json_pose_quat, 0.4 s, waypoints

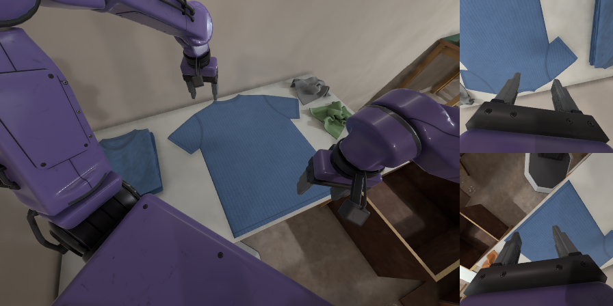R 327 -75 1100, 0 -1 -100, -32 95 -1, 64. L 489 336 1093, 12 6 -99, -39 92 1, 64. Base. Head 29 57. Camera 111 33 1470, 47 26 -84, 48 -88 0
{"right": {"position": [0.327, -0.075, 1.100], "rotation": [0.000, 0.161, -0.987, 0.003], "gripper": 0.064}, "left": {"position": [0.489, 0.336, 1.093], "rotation": [0.063, -0.197, 0.978, 0.018], "gripper": 0.064}, "base": [0.000, 0.000, 0.000], "head": [0.499, 1.001]}

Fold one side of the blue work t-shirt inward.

{"right": {"position": [0.292, -0.018, 1.004], "rotation": [-0.001, 0.250, -0.968, -0.001], "gripper": 0.058}, "left": {"position": [0.468, 0.419, 1.004], "rotation": [0.095, -0.292, 0.951, 0.030], "gripper": 0.058}}
